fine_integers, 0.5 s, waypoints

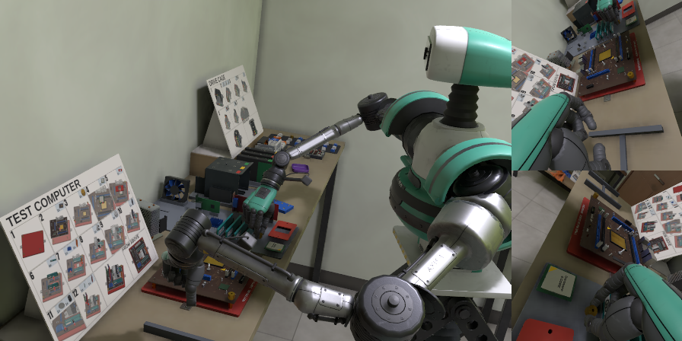R 393 -322 853, 2 3 -100, 50 86 4, 4, tips 15 32 124, 16 58 125, 6 44 69, -10 40 61, -21 40 55. L 527 193 966, -1 0 -100, -17 98 0, 10, tips 17 -29 106, 17 -65 107, 6 -43 74, -10 -40 66, -21 -39 60. Base. Camera 434 1057 1565, -1 -94 -35, -99 -3 10
39273,-32245,85286,8162,30233,532,381,1508,3222,12389,1584,5808,12534,650,4398,6863,-980,4016,6068,-2090,4003,5462,52741,19292,96589,2733,-31214,1,1042,1736,-2897,10634,1747,-6534,10740,620,-4344,7434,-983,-4016,6622,-2142,-3884,6001,0,0,0

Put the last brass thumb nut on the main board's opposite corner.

39281,-32266,86215,8174,30238,528,0,1588,4100,12171,1775,4916,12241,657,4411,6331,-975,4106,5661,-2138,4131,5077,52746,19294,96588,2734,-31213,2,1044,1736,-2889,10636,1699,-6540,10738,616,-4321,7416,-984,-4019,6642,-2120,-3887,6013,2,6,5
